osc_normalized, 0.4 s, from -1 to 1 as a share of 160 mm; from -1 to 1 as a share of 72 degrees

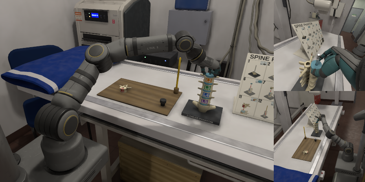R 554 -377 212, 56 1 -83, 0 -100 -1, 19, tips 13 17 104, 13 61 105, 6 37 54. Base. Camera -239 -436 515, 78 41 -47, 47 -88 1

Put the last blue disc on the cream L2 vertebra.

[0.000, 0.000, 0.000, 0.000, 0.000, 0.000, 0.11, -0.001, -0.099, 0.003, -0.003, 0.106, 0.004, 0.000, 0.000, 0.023, 0.000, 0.000, 0.000]
